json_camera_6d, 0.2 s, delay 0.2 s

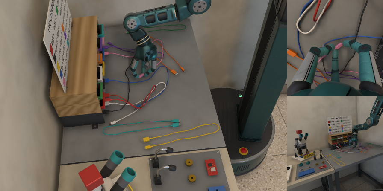R 1 -100 1388, -7 71 70, -89 -36 28, 18, tips 0 -10 153, 29 17 153, -8 5 152. Base. Camera 1058, -6 -62 -78
{"arm": {"position": [0.001, -0.100, 1.388], "rotation": [-0.449, 0.607, -0.655, -0.891, -0.361, 0.275], "gripper": 0.018, "thumb": [0.000, -0.010, 0.153], "index": [0.029, 0.017, 0.153], "middle": [-0.008, 0.005, 0.152]}, "base": [0.000, 0.000, 0.000]}

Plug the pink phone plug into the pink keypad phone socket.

{"arm": {"position": [0.001, -0.100, 1.388], "rotation": [-0.449, 0.608, -0.655, -0.891, -0.361, 0.275], "gripper": 0.004, "thumb": [0.000, 0.000, 0.148], "index": [0.029, 0.016, 0.153], "middle": [-0.003, 0.001, 0.149]}, "base": [0.000, 0.000, 0.000]}
